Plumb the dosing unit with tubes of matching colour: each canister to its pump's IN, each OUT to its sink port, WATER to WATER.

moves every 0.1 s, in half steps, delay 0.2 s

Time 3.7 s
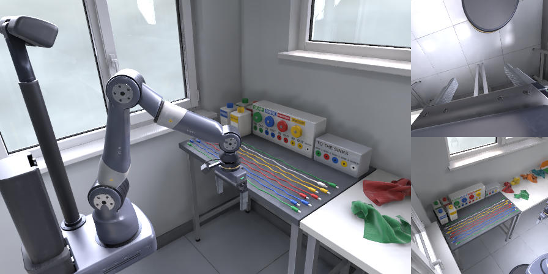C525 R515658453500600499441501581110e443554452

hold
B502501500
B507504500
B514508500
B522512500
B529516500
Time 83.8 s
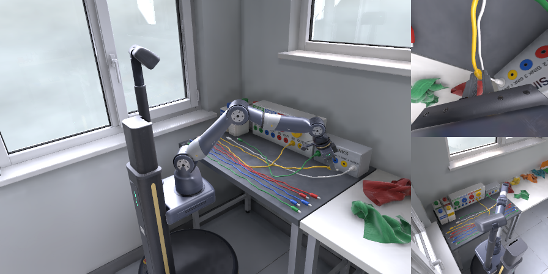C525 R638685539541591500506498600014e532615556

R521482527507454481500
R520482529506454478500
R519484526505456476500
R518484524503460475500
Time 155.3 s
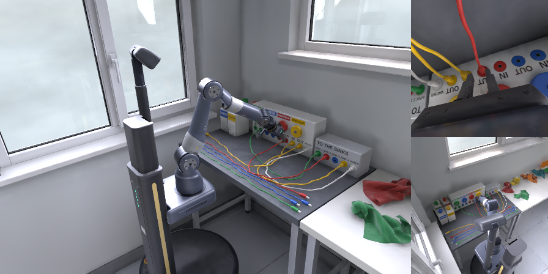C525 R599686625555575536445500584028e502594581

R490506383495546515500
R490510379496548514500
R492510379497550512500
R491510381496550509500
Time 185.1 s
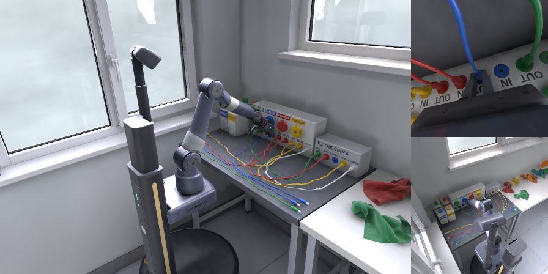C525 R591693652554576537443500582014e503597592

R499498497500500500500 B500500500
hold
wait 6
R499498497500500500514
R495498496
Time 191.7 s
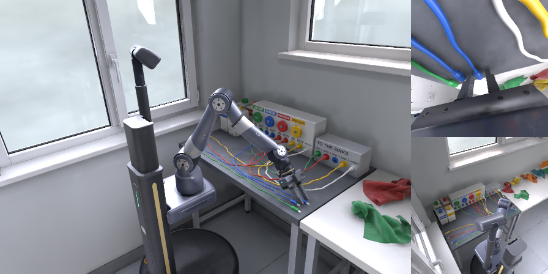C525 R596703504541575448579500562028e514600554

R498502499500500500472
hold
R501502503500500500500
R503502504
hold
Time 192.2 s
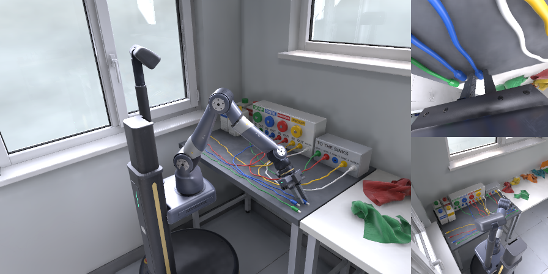C525 R595703503541574447579500562015e513600554

hold
R500496500
R501486503
R502468505499498502500
R507452512500494504500
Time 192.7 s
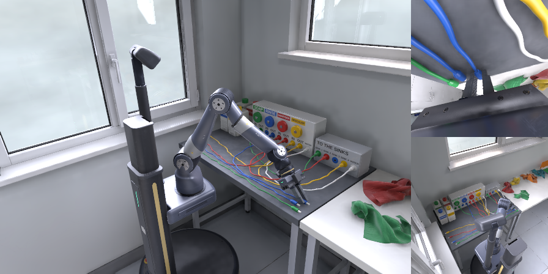C525 R596703504541574447579500562014e513600554

R520452527502486510500
R539460549505476518500
R549474565507466523500
R558480574509456524500
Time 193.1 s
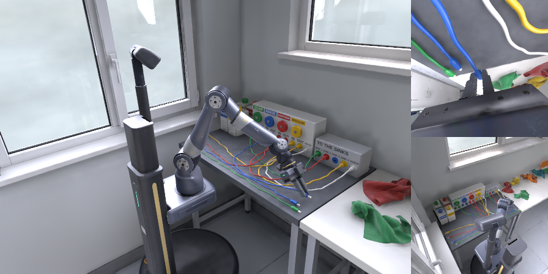C525 R598694507541576450575503566014e510598556

R558482574510452520500
R555484572512450517500
R550484568512450512500
R551484566511448505500
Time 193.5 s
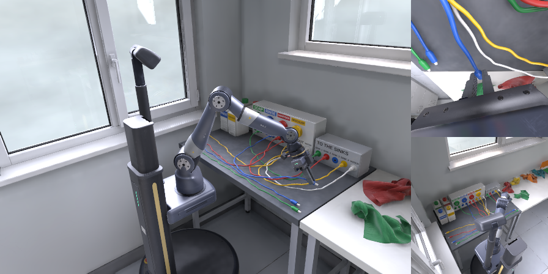C525 R610689521540585466552509585014e514599558

R548484562511448501500
R544484558511450496500
R543484555511450492500
R543484555510448489500
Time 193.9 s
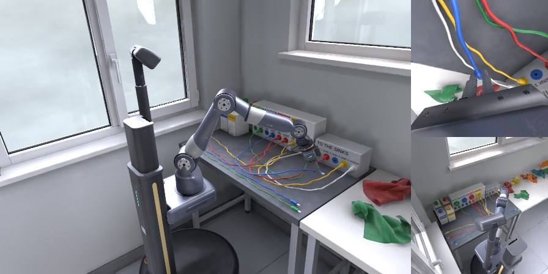C525 R621686536543590489516504599014e519603558

R540484552509450486500
R540482552508452482500
R538482551508454477500
R536482550507454477500
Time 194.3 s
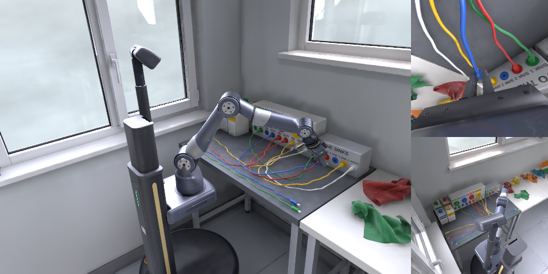C525 R631683548548587513479497598014e523606557

R530486540504462478500
R519490526503474484500
R508492515502484490500
R504496506
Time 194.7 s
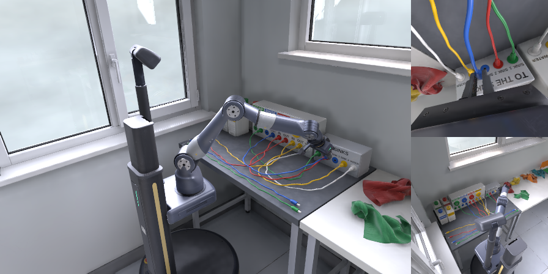C525 R639680558554577534448498586014e528610556

R503498504501498498500
hold
hold
hold
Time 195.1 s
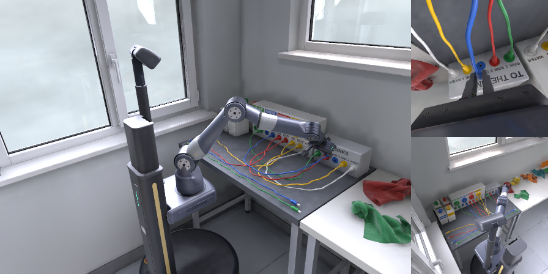C525 R641679560554574539442500582014e529611555

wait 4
R496498498
hold
hold
hold
R501506503
R506518507
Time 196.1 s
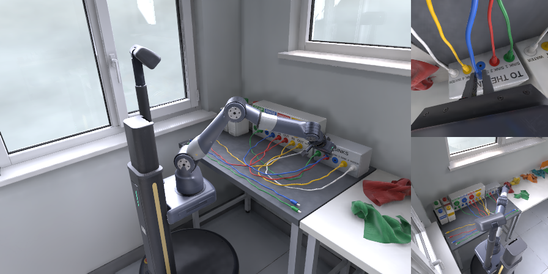C525 R640679560554574539442500582014e529611555

R511534510500498500500
R516546514
R517548515
R516538514
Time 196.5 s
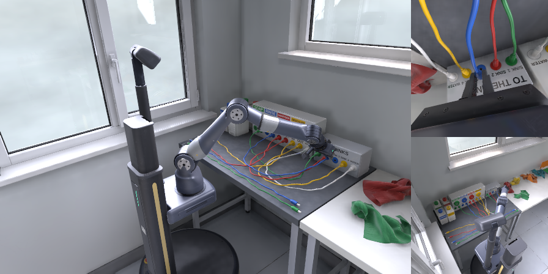C525 R642685561554574539442500581014e531613555

R515524511
R513512510
R511502510
R509498509
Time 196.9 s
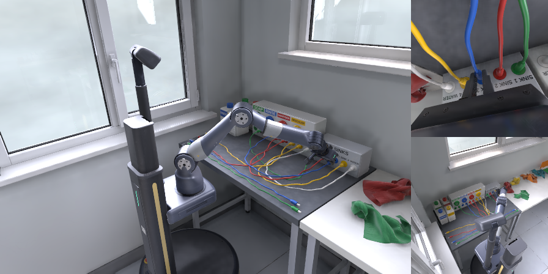C525 R646693564554574539442500581014e536618556

R507498508
R505498504
hold
hold
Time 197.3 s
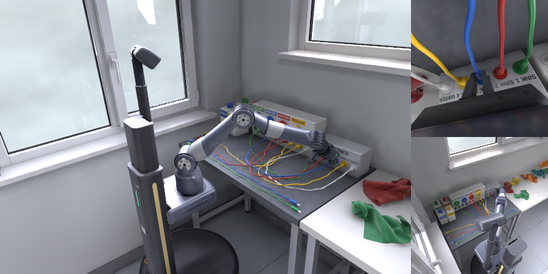C525 R648693566554575539442500581014e538620557

R505498504
R510498507501500498500
R513498510502500496500
R517498515
R519498516503502495500
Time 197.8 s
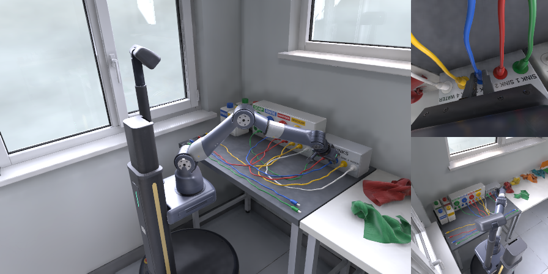C525 R649693566554575539441499581014e538621557

R521498516
R524498520503500495500
R527498522503500493500
hold
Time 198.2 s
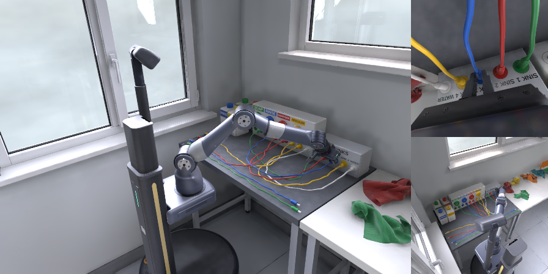C525 R650693567554574539442499581014e539622557

hold
hold
hold
R511498510502500496500
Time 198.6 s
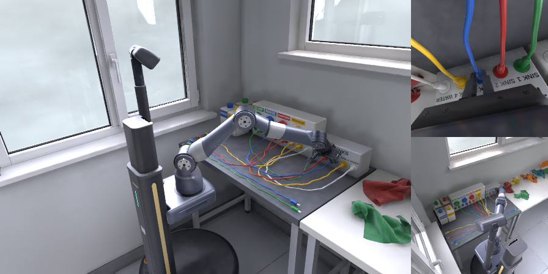C525 R650693567554574540441499581014e540623557

R503498504498500499500
R498498499497500501500
R493498497499500502500
hold
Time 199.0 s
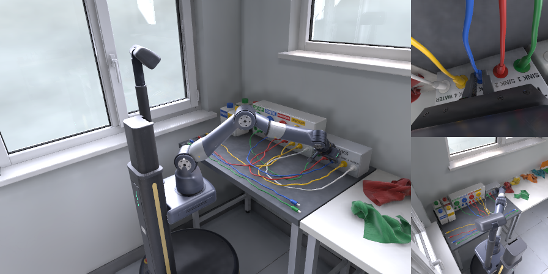C525 R651693567554575539441500581014e540622558

hold
R498498499500500500500 B500500500
hold
hold
hold
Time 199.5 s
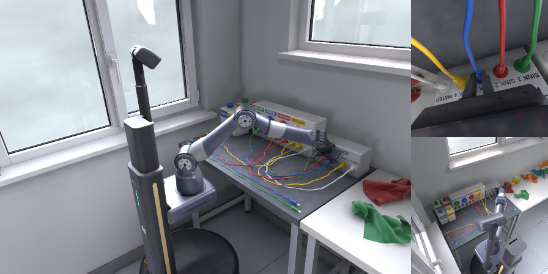C525 R651693567554575539441500581014e540622558

R498498499500500500514
R495498497
R493498497
R493498497499500502500
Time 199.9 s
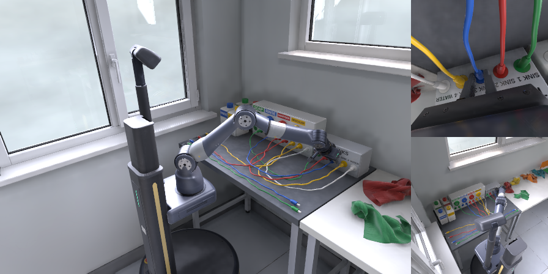C525 R650693567553575539441500581025e540622558

R496498498
hold
R498498499
R493490497
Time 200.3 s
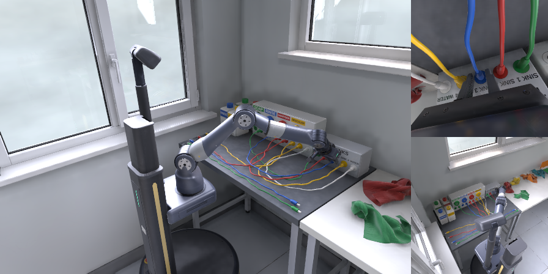C525 R650693567553576539441500581028e539621557

R486482491
R474468490501498498500
R459458489501496498500
R438464506501490498500
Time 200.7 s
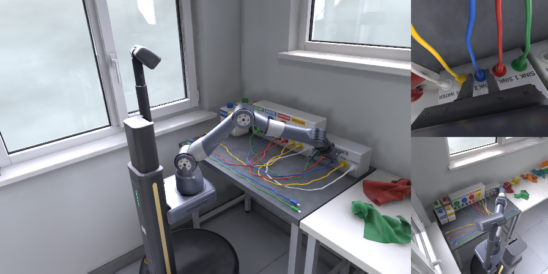C525 R648691566553576539441499581028e538620557

R418480530500482500500
R404492550500476500500
R393498563500472500500
R390502566500470500500
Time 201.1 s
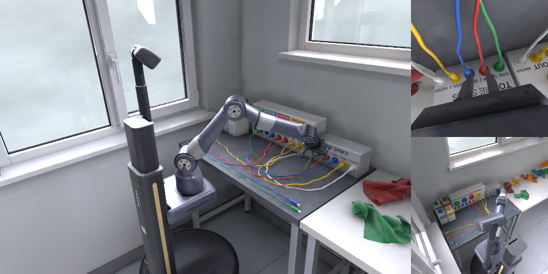C525 R633685569549575544434500575028e528610558

R388504565500470500500
R388504565500470500500
R387504566500470500500
R389504567499470502500
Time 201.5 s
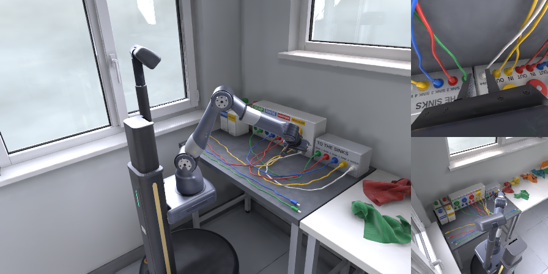C525 R610685583539575554419500559028e515600562

R390504566499470502500
R389504563500470500500
R388504565502468501500
R387504566502468501500
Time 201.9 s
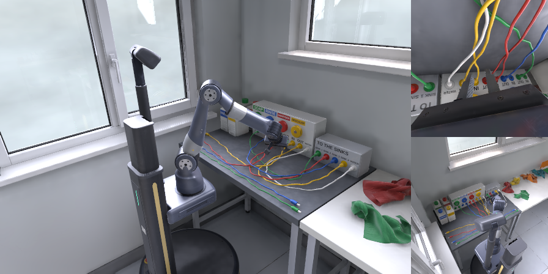C525 R586686597527575560408500540028e502593566

R391504564500470500500
R390504561500470500500
R390504561499470502500
R390504561501470503500
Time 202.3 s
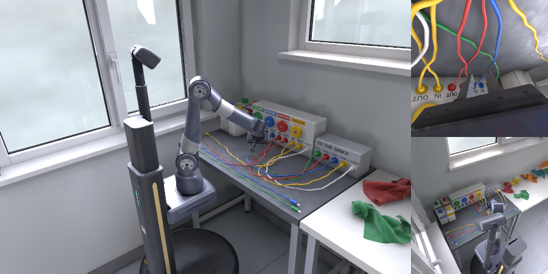C525 R561687611512575565402501518028e490589570

R389504563502470501500
R387504562500470500500
R390504561500470500500
R387504562502470501500
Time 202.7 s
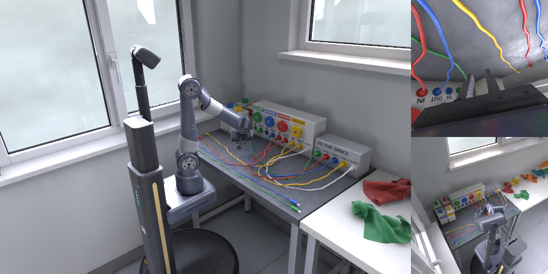C525 R537688625498575566400500496028e479587571

R390502561501470503500
R390502561501470503500
R389504563502470501500
R390504561502470501500
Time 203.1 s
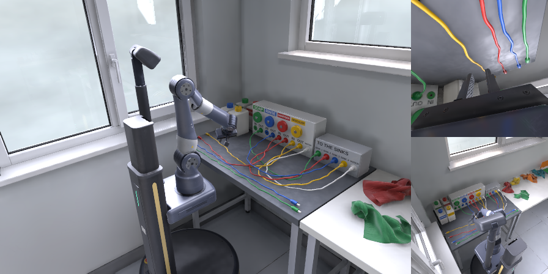C525 R513689638483575564403500474028e470587570

R391502557500470500500
R393502558500472500500
R399502556501472503500
R425500542501478503500
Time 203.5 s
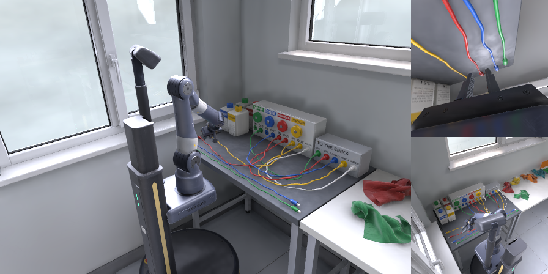C525 R489690651469575559412500453028e469587570

R452500528502486501500
R473498516502494501500
R488498507
R496498505500498500500
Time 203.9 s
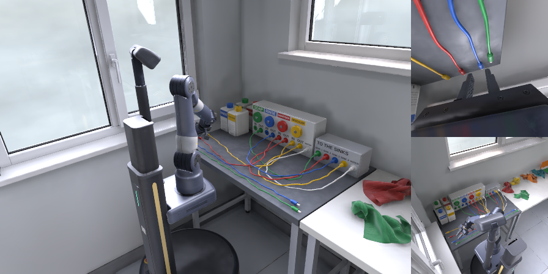C525 R474691659461575554419500442028e470587573

hold
hold
hold
hold
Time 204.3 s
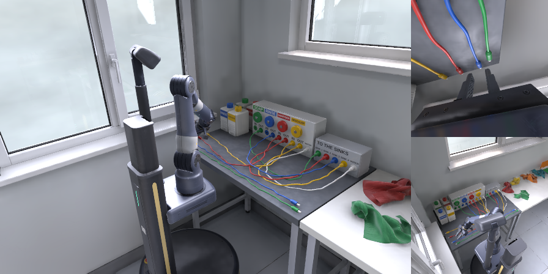C525 R473690660461575554419500441028e471587574

R501500498
hold
R496506505
R491512514
R483524527
R475534535500502500500
R476536533
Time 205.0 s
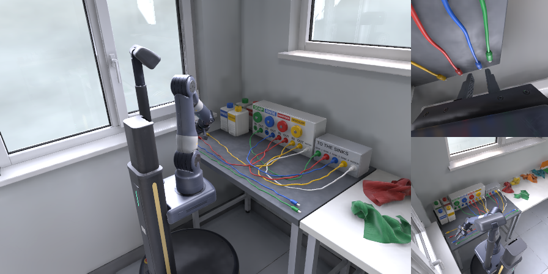C525 R472692662461575554419500441028e471587576

R484532525
R491526514
R496520505
R497514501
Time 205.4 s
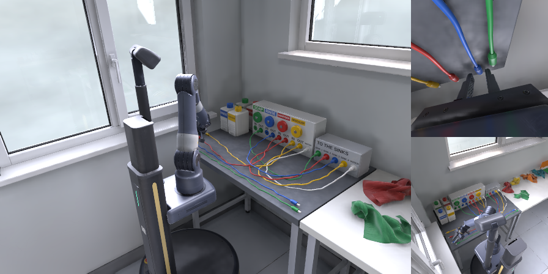C525 R467700669461575554419500441028e474589587

R500510500
hold
R501502498
hold
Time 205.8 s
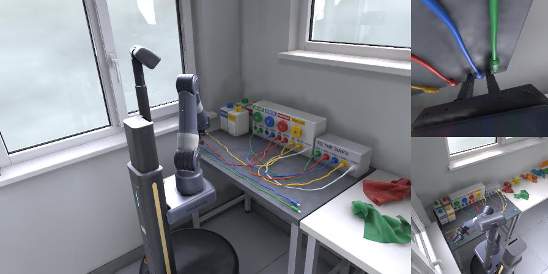C525 R467703670461575554419500441029e475590591

hold
R501502498500500500472
hold
hold
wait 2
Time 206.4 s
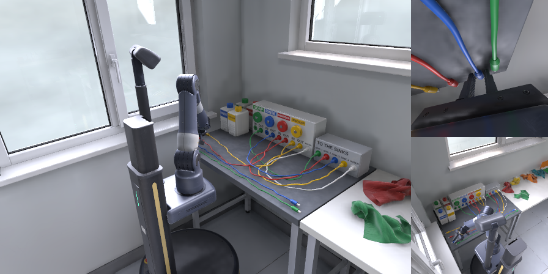C525 R467703669461574554419500441018e475590592

hold
R500498500
R500488500
R503470499500502500500
R504448500500506500500
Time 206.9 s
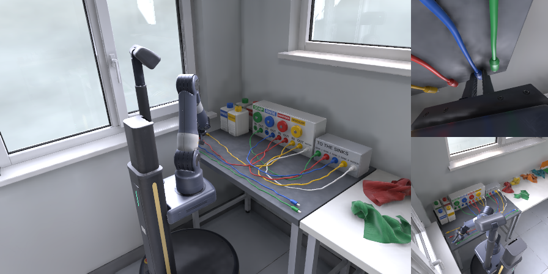C525 R467703669461574554419500441014e475590591

R512434503500514500500
R523430508500528500500
R536430512501542503500
R550434510499550502500
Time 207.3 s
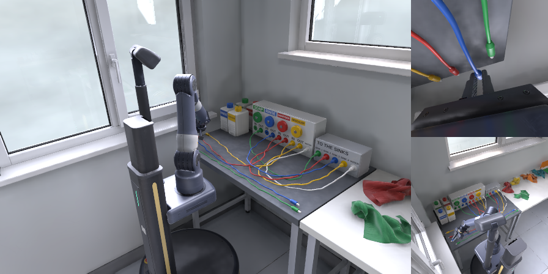C525 R468693670464575556416500446014e472588582

R564438505500552500500
R576444502500554500500
R589450498500556500500
R599458491499558502500
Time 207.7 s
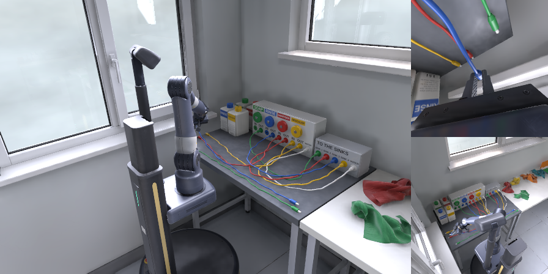C525 R478679672485574565403500477014e468587567

R608464486499556502500
R611472484498554499500
R618476480498552499500
R621482477500550500500
